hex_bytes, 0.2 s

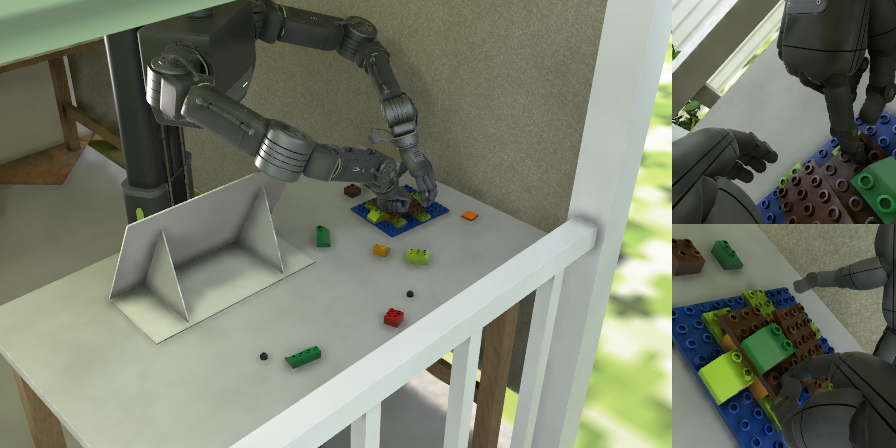R 122 1034 1612, -5 100 -7, 57 8 82, 0, tips 28 65 79, 25 92 102, 5 34 54, -8 32 50, -18 31 46. L 182 1016 1710, -8 99 11, -61 -14 78, 81, tips 11 16 100, 18 -97 99, 4 -98 100, -11 -97 98, -23 -92 83. Base. Camera 1077, 0 55 84, 100 0 0

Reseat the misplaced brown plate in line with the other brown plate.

800800800800800800FFE80080080080080080080080080080080080080080080083180584A8CC7FB7FF0008228028018008008008008008008007FA7F4800800800800800800
